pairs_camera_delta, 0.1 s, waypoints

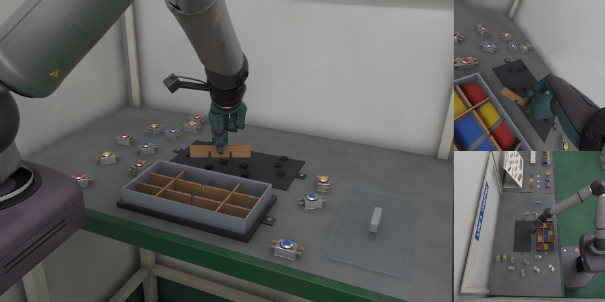R -14 -11 984, 0 90 44, 1 -44 90, 0, tips 15 38 125, 24 53 126, 6 53 125, -10 43 56, -22 42 51. Camera 501, 0 -90 -43

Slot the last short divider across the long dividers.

position x=-5 y=+4 z=-13 rotation rx=+0.4 ry=-7.7 rz=-3.5 grip=+1 thumb thumb_x=+1 thumb_y=+10 thumb_z=-3 index index_x=-1 index_y=-5 index_z=-2 middle middle_x=-1 middle_y=-5 middle_z=-2 ring ring_x=+0 ring_y=+0 ring_z=+0 little little_x=+0 little_y=+0 little_z=+1
